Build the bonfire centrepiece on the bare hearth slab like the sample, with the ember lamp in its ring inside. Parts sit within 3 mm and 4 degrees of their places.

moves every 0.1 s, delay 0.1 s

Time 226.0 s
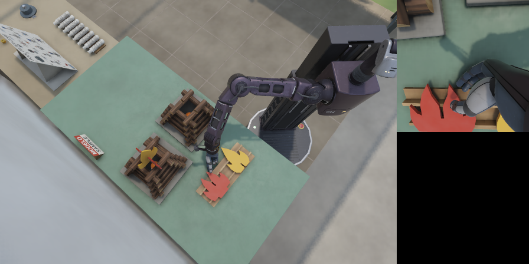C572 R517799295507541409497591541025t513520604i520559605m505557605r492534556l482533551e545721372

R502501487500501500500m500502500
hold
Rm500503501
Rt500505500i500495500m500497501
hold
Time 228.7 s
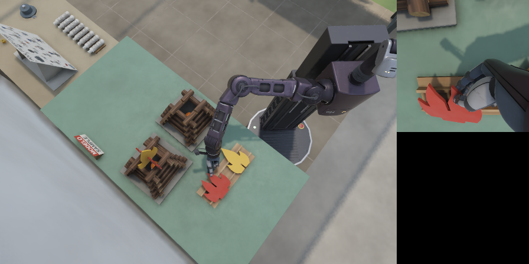C572 R517790290506541409497591541002t512530604i520544605m505546605r492534549l482534544e545719372

R501460497t503512496i499495498m500496498r499501499l500501499
R501463499
R501473499
R501486499
Rt502513496m500496499r500501499
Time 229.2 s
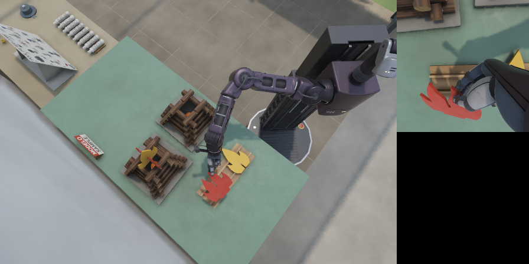C572 R517773289506541409497591541002t513530604i520543605m505545604r491535547l482535543e546713375

hold
hold
R501488503499495505500
R501474506498489511500
R500457510497481517500e505488520
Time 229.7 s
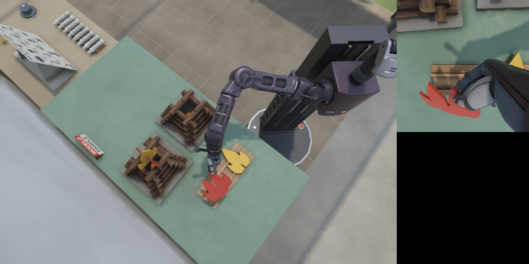C572 R517770290508540409492591540002t513530604i520543605m505545605r491536547l482535542e547712376

R499446512496476522500
R498439513495473525500
R499438513495473526500
R500438513495473526500
R500441512495475525500
